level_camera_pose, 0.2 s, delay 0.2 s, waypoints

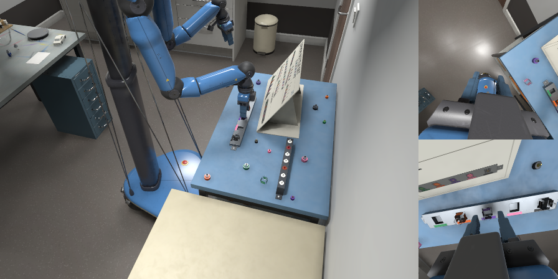R 125 955 1130, 1 100 0, -30 0 -95, 43. L 71 838 1596, 22 97 11, 44 0 -90, 40. Base. Camera 1067, -3 71 71, 100 4 0
R531739532501600500470500405043 L518710649522597511544500410040 B500500500

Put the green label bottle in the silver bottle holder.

R535735504500600500470500405056
